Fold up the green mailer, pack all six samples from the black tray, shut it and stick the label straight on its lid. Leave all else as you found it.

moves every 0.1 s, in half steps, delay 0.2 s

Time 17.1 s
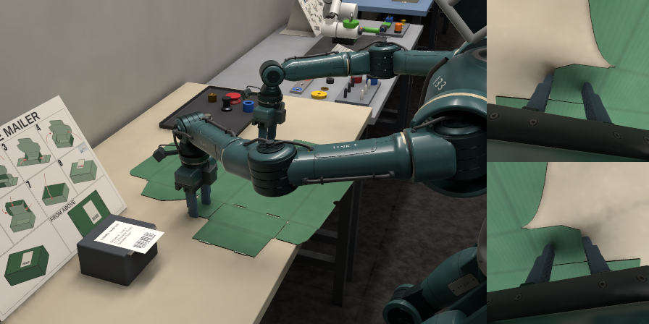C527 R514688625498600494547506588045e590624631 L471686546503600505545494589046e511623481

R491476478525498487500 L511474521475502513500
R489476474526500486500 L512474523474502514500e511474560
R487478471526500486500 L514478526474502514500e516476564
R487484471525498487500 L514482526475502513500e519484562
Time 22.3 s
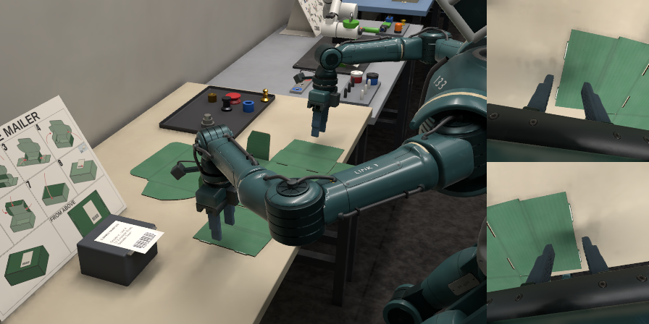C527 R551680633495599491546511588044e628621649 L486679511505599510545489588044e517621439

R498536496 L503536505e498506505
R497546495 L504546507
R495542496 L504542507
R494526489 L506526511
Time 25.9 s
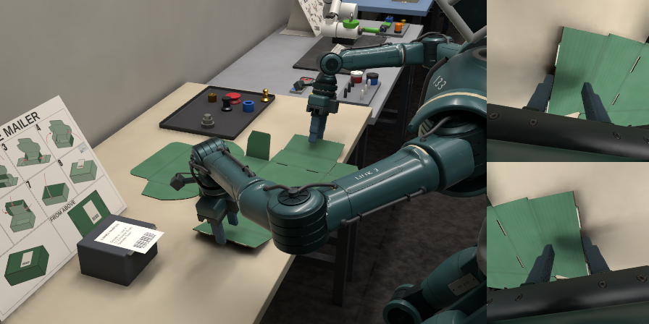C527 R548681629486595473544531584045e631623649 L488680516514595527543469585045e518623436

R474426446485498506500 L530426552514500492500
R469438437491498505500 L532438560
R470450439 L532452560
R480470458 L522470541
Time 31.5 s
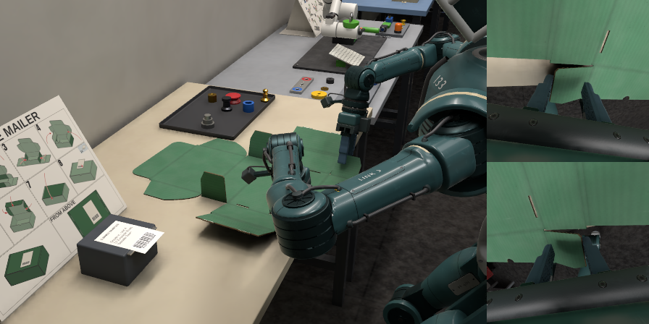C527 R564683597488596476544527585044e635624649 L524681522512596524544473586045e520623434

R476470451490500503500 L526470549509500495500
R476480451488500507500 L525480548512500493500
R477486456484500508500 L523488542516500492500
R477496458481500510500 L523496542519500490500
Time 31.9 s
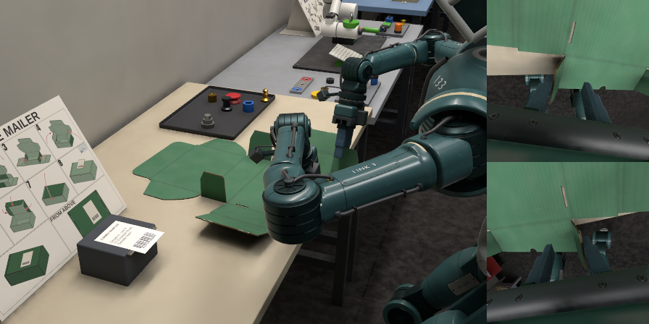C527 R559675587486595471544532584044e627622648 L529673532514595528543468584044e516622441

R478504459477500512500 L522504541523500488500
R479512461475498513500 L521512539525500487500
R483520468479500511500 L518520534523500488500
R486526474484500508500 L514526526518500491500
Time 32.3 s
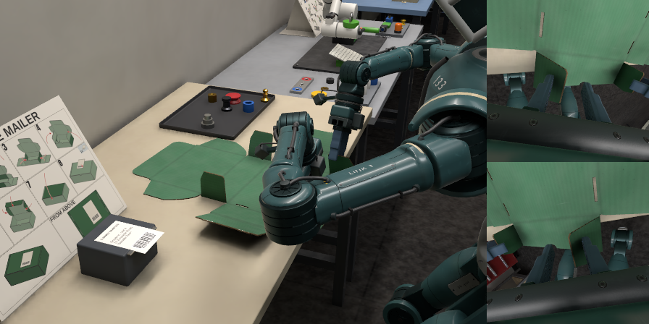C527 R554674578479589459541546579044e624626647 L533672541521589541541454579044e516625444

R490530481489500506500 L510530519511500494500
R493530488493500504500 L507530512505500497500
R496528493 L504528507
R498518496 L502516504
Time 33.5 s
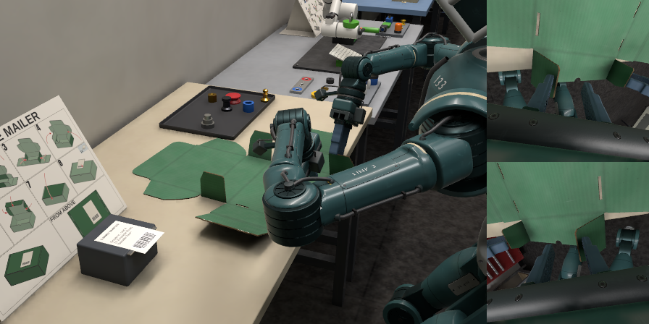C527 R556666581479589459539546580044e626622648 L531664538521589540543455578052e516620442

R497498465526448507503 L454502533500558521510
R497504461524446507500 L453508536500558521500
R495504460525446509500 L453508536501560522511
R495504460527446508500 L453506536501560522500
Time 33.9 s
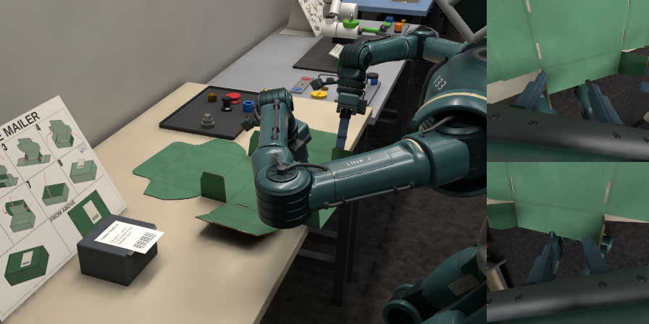C527 R556664577487594469512532594047e616619646 L523663542522592531572463559070e513620450

R495504460525448509500 L453506536501560522511
R495504460524448507500 L452506537501560522500e493488560
R495504460524446507500 L452506537501558522510e496486556
R493502461525446509500 L452506537501558522500e499488553
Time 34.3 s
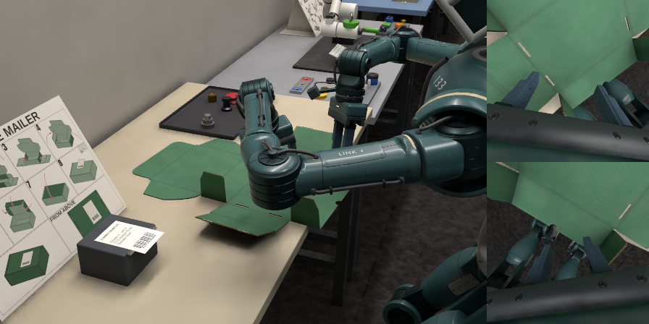C527 R555665567491598484468512594047e598617638 L511665550519596521596478516091e510619466

R493504461525448509503 L454512533501560522510e500492552
R492506464525448509500 L460516531501560522500
R494510467525448509500 L464528526500554521500
R495518469525450509500 L473566521500534513500
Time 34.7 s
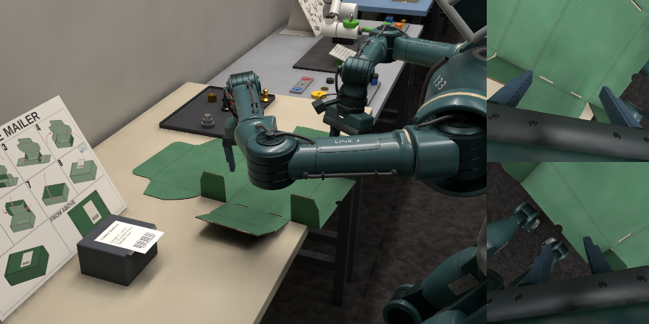C527 R554665560489599497437496578050e588614631 L503666557512598515597491479109e510617475

R495534469524458512500 L482596517
R497568477520476517500 L491572509
R503592485514492522500 L497526504
R506568490507498517500
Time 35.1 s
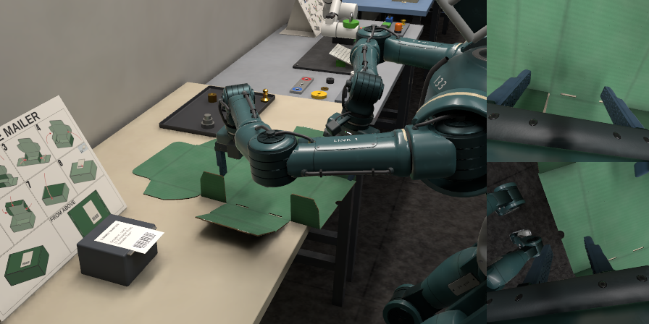C527 R552669553481598510415478548050e578612621 L497679561507599512589499454110e511622482

hold
hold
R500500500
R498502501 L500504500
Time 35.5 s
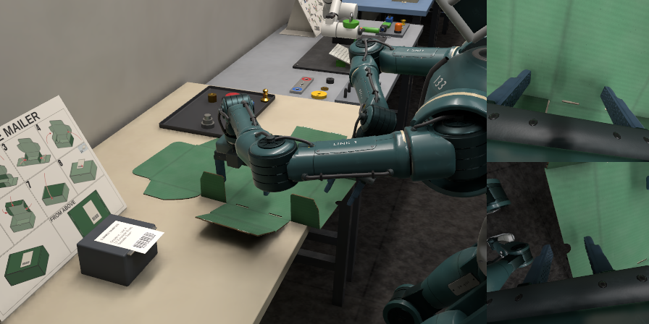C527 R553682551470594515416466543050e575618616 L496682562506599512589500454110e511624483

R493516504e500498500 L498516501500502500500
R488530507500502500500e501510497 L496530502
R483536507e501516497 L497538504
R483534507500502500500 L499536503500502500500
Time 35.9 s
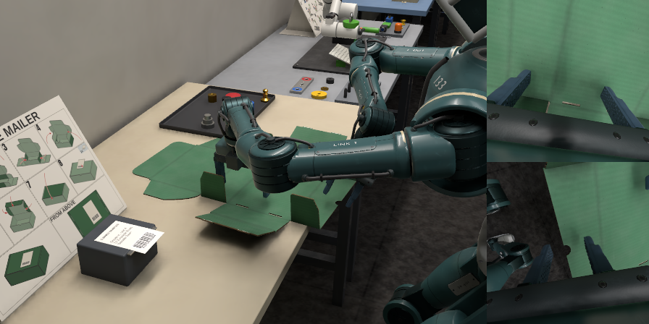C527 R551685551470594516417466543050e576619616 L496685562506599512589500454110e512625483

R482520509 L498524501
R479508511
R481498510
R486490507
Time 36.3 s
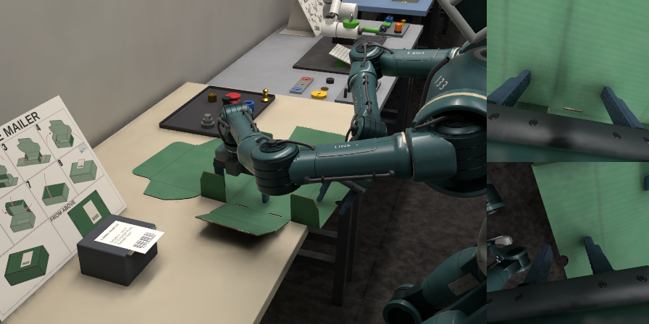C527 R548690553470594516417466544050e576621616 L496687562506599512589500454110e512626484

R489478506
R491470505
R486464507
R482462509500500500500
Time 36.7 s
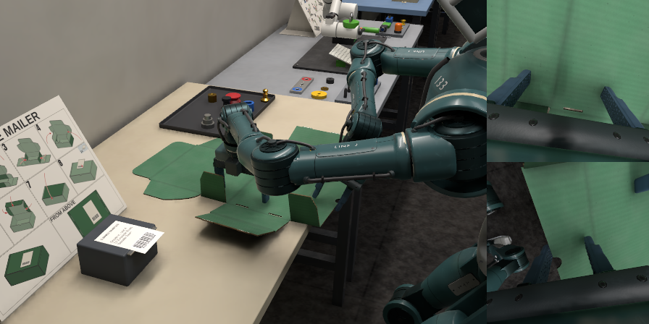C527 R546687554470594516417466544051e576620617 L496687562506599512589500454110e512626484

R477460512499500498500
R471464513496500493493
R467474515492500489500
R464482517490502485481
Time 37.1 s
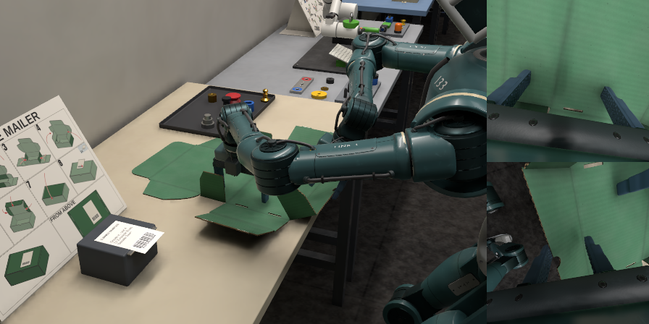C527 R544679555472595515416468544051e577615619 L495687563506599512589500454110e512626484

R465494519490502481500 L504524498
R466506518488500477482
R472516515489500479500
R479522511490500481485
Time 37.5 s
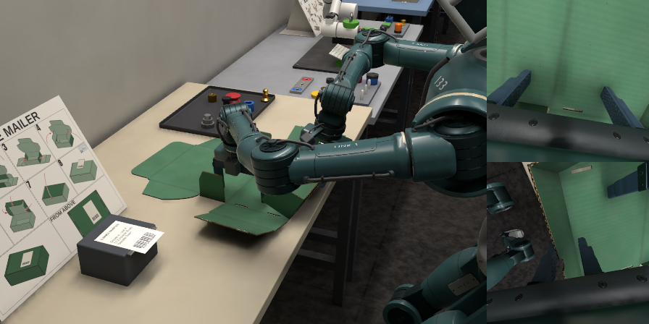C527 R538676558486599508413484546028e579614621 L495687563506599512589500454109e512626484

R488524507492500484500
R496520502494502489490
R502512499497502495500
R505510497
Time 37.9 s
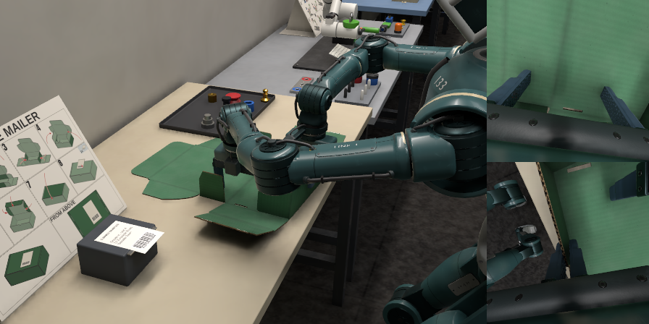C527 R536680559499600501412499547004e579617621 L495687563506599512589500454109e512626484

hold
R505510497
hold
hold
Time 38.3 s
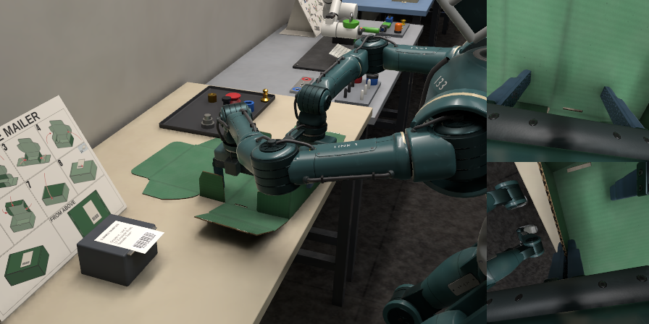C527 R536680559499600501412499547003e579618621 L495687563506599512589500454109e512626484

R505518497 L500490500
R505524497 L490460503498500501489e496472505
L456442515490500507500e502456538
L424448515482500512491e511456571
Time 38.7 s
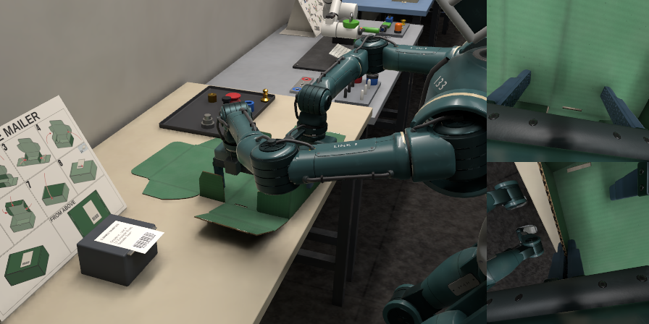C527 R536680559499600501412498547003e579618621 L495684563506599511589500454105e512624485

L417468485482502509500e507470544
L426482451489500506500e496478493
L451494454e493492479
hold
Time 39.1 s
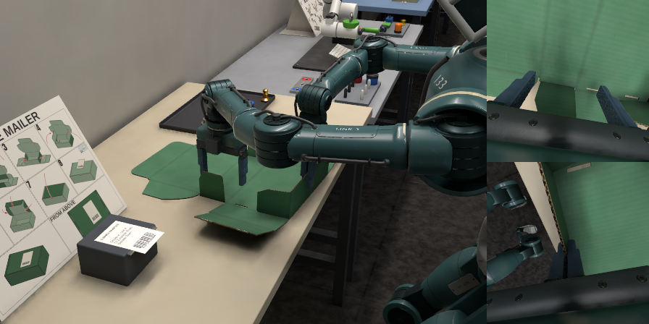C527 R536680559498600501412498547003e578617620 L482676561501600501588500453096e513618494

hold
L500502500
hold
L499502498500500500497
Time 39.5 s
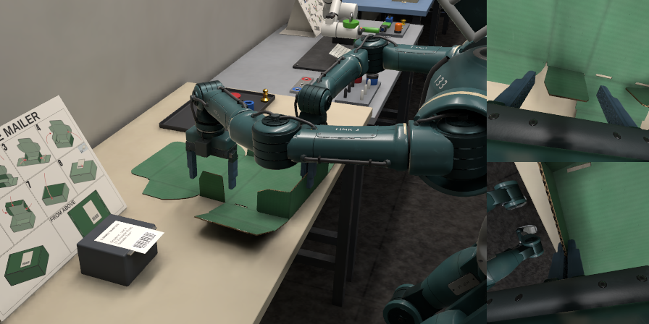C527 R536680559498600501412498547003e579617621 L478675557500600500589500453096e512617491

L507502496
L516502492
L521502489
L518500488
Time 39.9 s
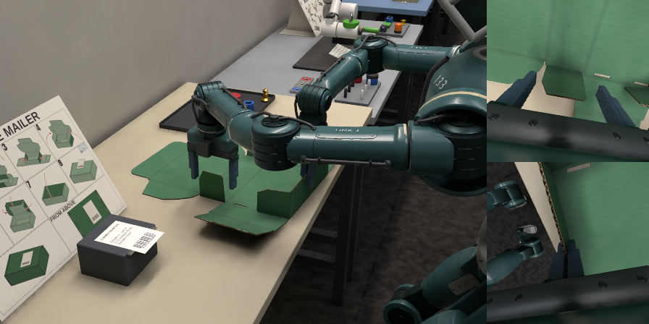C527 R536680559498600501412498547003e579617621 L479675557500600500589500453093e512617490

L519494490
L519486490499500498496
R505524497498500496500 L523482488
L528482485498500496495
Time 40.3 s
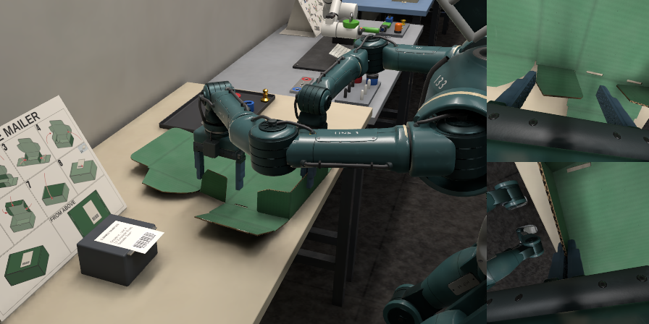C527 R536680559499600500411499546003e579618621 L483673554498600501589502454091e511617484

L533484485
L534488482497500495494
L535492481
L537498480497500495495
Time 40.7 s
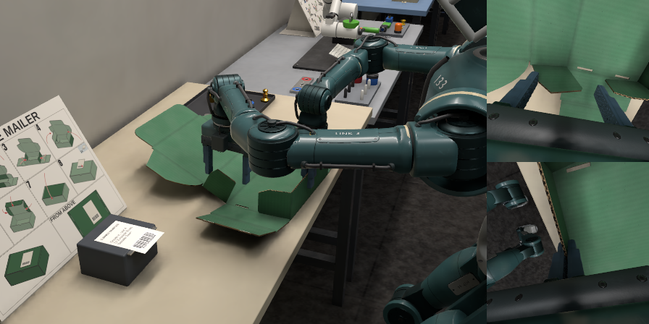C527 R536680559499600500411499546003e579618621 L488668552498600501589502454083e510615479

L537504480e498494479
L536510479497502495495e499498476
L535514481
L534520482497500495496
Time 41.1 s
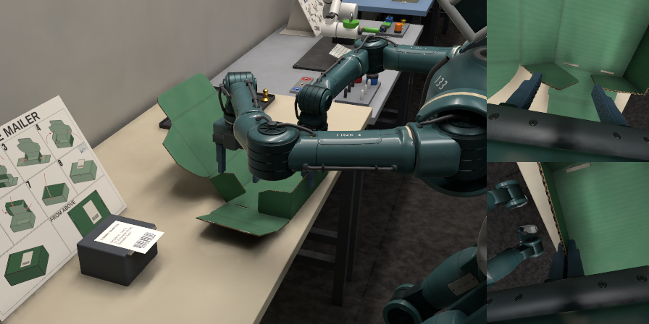C527 R536680559499600500411499546003e579618621 L494667549498600501589502454075e509614475

L530524484
L527528486
L520534491
L512536496497500495486
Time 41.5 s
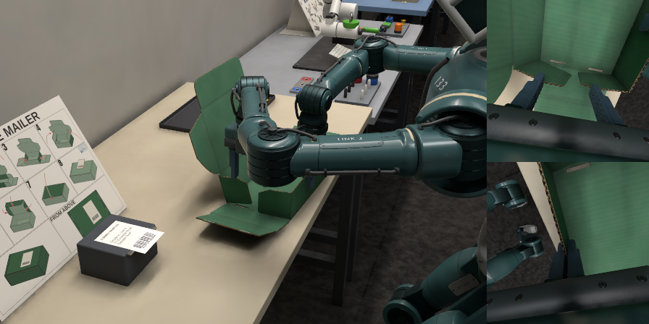C527 R536680559499600500411499546003e579618621 L501668545498600501589502454070e509614471

L504534500
L500528500498500496500
L498526501
hold
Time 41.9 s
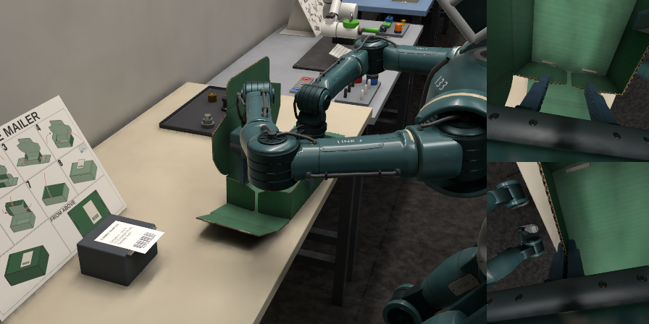C527 R536680559500600500411500546003e579618621 L503670545499600500589501454056e509616470

hold
R502512499499500498517e500498500
R501494502499500498521
R503452514500502500500
R511420533500508500504
R519434562500528500500
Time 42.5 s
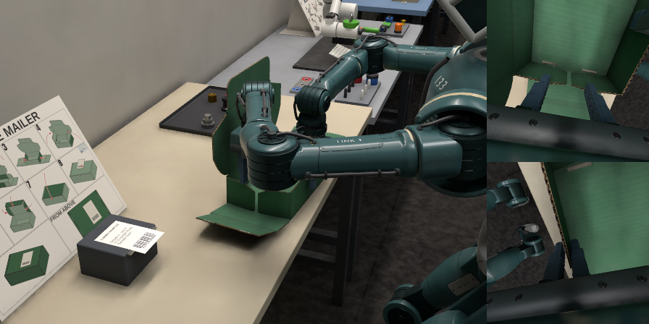C527 R536680559500600500411500546016e579617621 L503671545499600500589501454055e509616470

R527464590499550498497
R534484607499562498500e578488570
R534490611499564498496e587488565
R534494611499564498500e586492556
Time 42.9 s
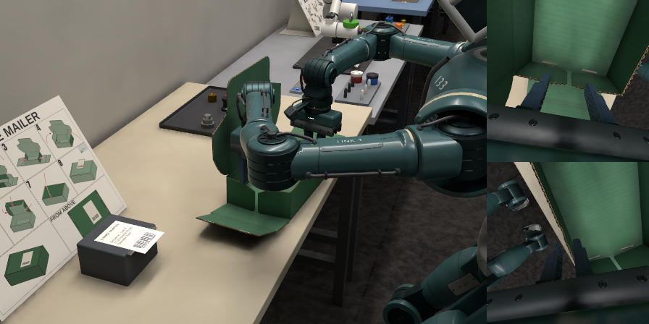C527 R540667571500600500422500562017e587611630 L503671545499600501589501454055e509616470

R534496611499562498497e590494550
R530496611499560498500
R524500614499562498500
R513512611492562502500
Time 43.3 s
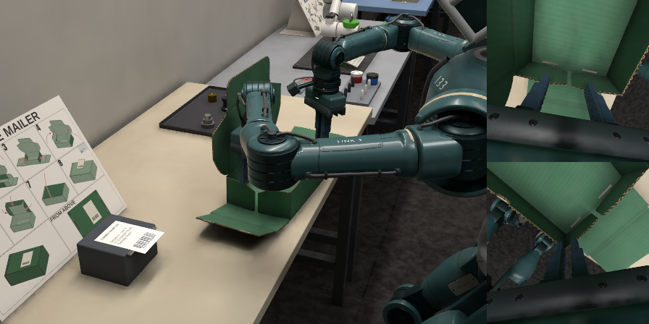C527 R548665594500600499458500591010e605609643 L503671545499600501589501454055e509616470

R501520613485560506496
R489528612480558509500
R482534611478556509495
R479538613479556511500
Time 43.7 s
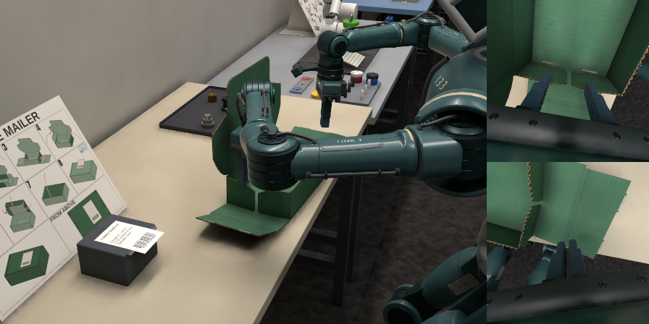C527 R552667620496600493507508599003e626612649 L503671545499600501589501454055e509616470

R480534608481554510500
R487522570488536507500
R492510527
Re500494500
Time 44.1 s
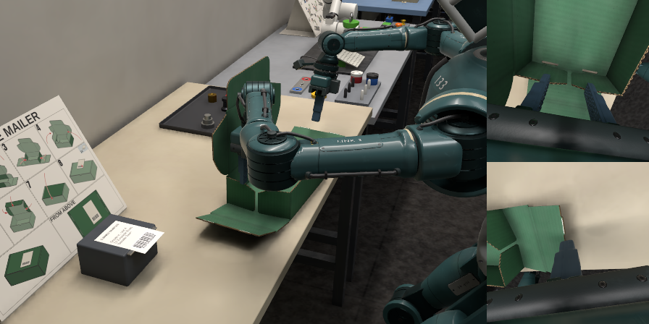C527 R549673640485597483540522589000e632616650 L503671545499600501589501454055e509616470

hold
hold
hold
hold
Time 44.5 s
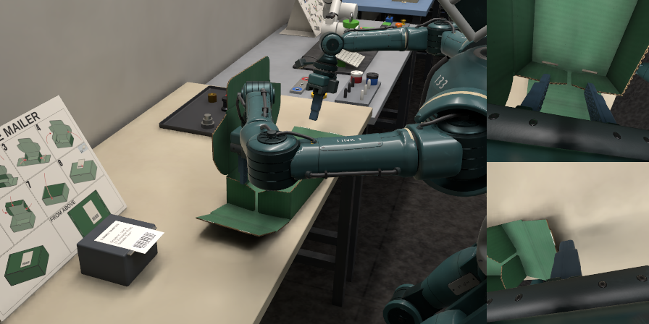C527 R548674644482597482545524586000e632615650 L503671545499600501589501454055e509615470

hold
R496504502
hold
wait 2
R496528497497500504500
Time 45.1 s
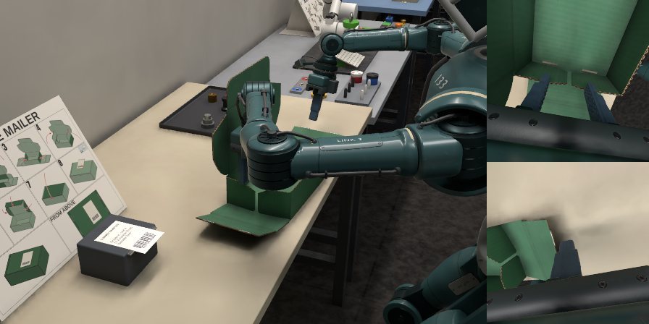C527 R548674644483597482545524586000e632615650 L503671545499600501589501454055e509615470

R494552494497502506500
R495566496497502506500
R492558493496502509510
R485532476496504518507
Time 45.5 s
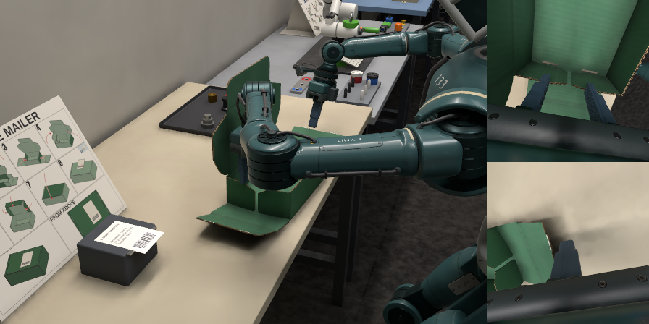C527 R548683643479596480545527585000e633619650 L503671545499600501589501454055e509615470

R477498460498508530512
R483466468499512537500
R493448483501514536522
R494438485504514534500
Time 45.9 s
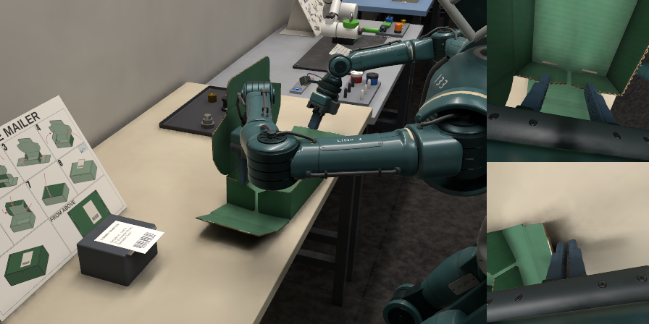C527 R545685638463591480544535583011e637621650 L503671545499600501589501454055e509615470

R490434481507512530519
R485434472505508518500
R480438463503502505518e490484503
R473444453500500500500e473484505
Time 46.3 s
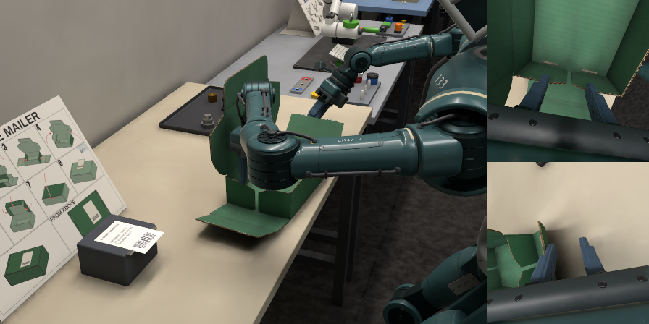C527 R543672634442581488542542580041e648618649 L503670545499600501589501454057e509615470

R468454444499500498518
R468470444
R470482448500498500507
R473490453
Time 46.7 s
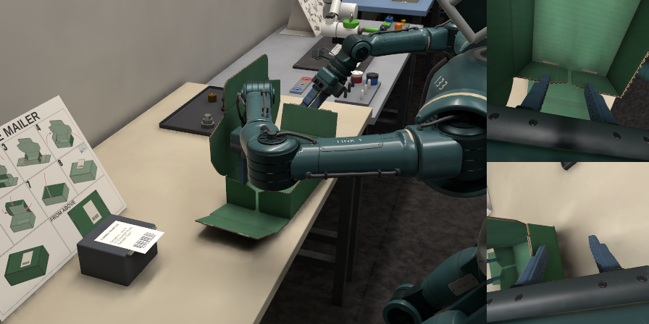C527 R538661624441580489543542580068e643615650 L503671545499600500589501454055e509616470

R475496457
R471504450
R466514441
R465532439
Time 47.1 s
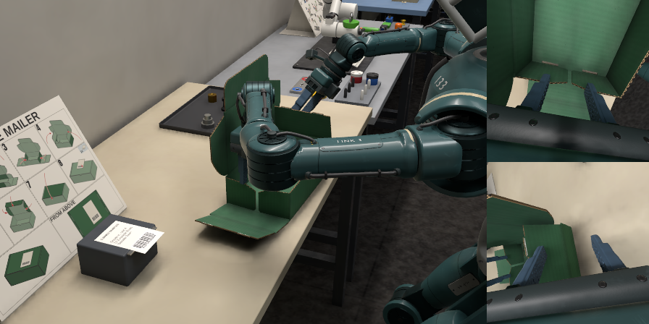C527 R532659613441580489542542580070e632616650 L503671545499600501589501454055e509616470

R470548448497500499500e449516489
R478558462
R483560473501500497490
R492554484508498494500
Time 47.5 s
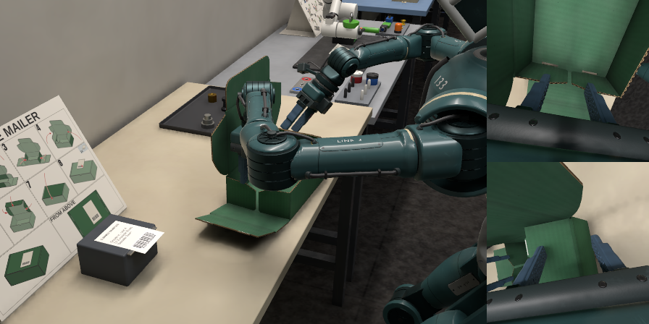C527 R526665603441580489543543580070e624618648 L503671545499600501589501454055e509616470

R495546491518498491480
R498540501528500485500
R500536504534500479487
R502534508543500475500
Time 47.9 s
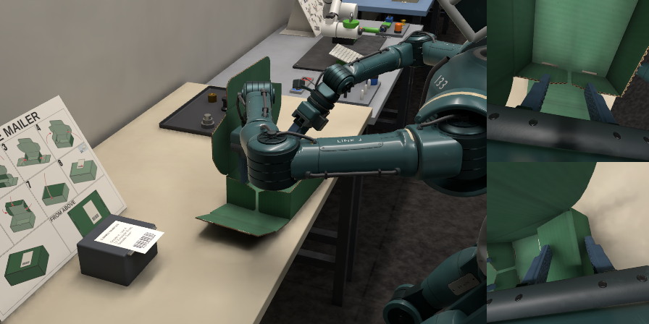C527 R525675600444583496544534583050e617622646 L503671545499600501589502454055e509616470

R501534506549500472500e420486465
R500530509543500475503
R501522511531500481494
R504516512518500491500
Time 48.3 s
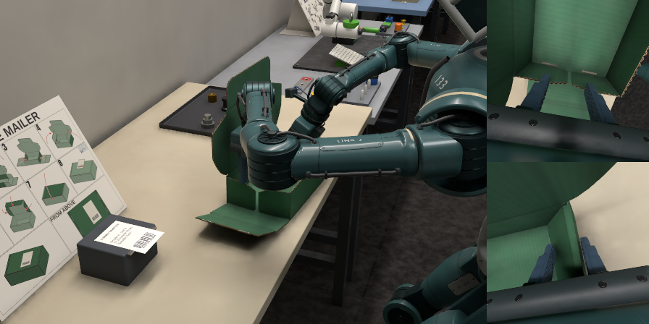C527 R526680601459588523546498589040e603621641 L503671545499600501589501454055e509616470

R504510512505500497486
R503508510497500499500
R504508512494500501490
R504510512494502501490
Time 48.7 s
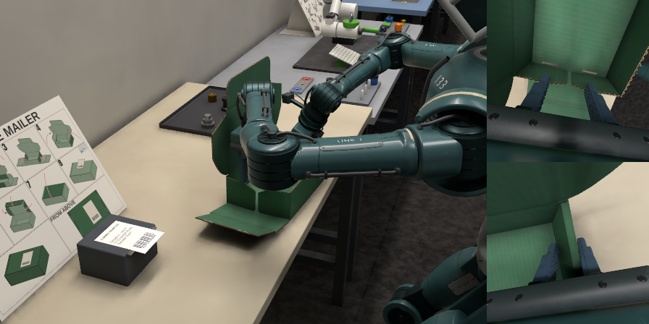C527 R527682602463587531546488588028e598620638 L503671545499600501589502454055e509616470

R505512513492502502490
R505516513494502501490
R505520513
R505522513501502497495
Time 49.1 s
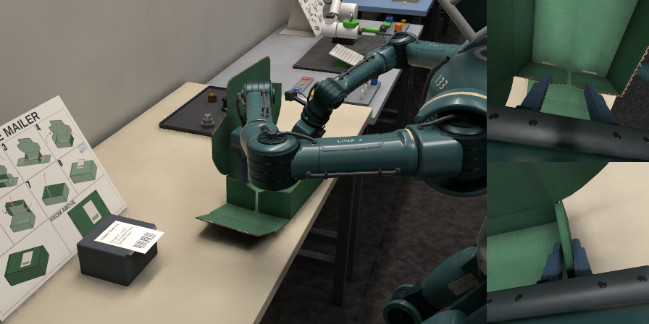C527 R527682603459588524546497589014e603621640 L503671545499600501589502454055e509616470

R505524513
R503530510
R503538510
R503544510
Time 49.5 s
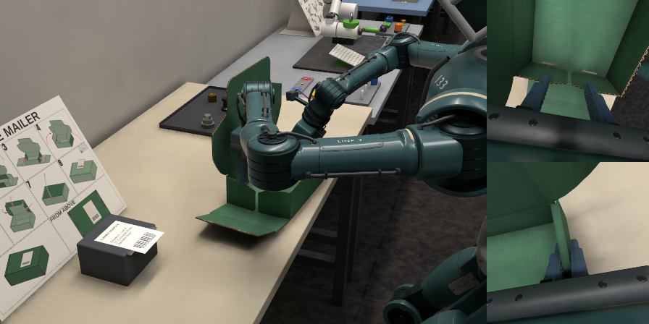C527 R527683604458588524546498589010e604622641 L503671545499600501589502454055e509616470

R503544510502500495503
R503544510
R503542510504500495500
R500540509
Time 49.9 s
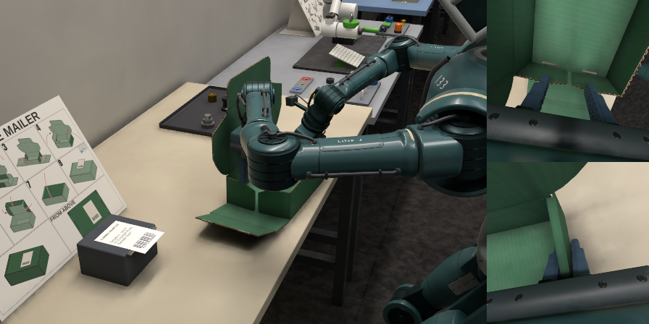C527 R527686604460588524547497588013e604623641 L503671545499600501589502454055e509616470

R500540509
hold
hold
hold
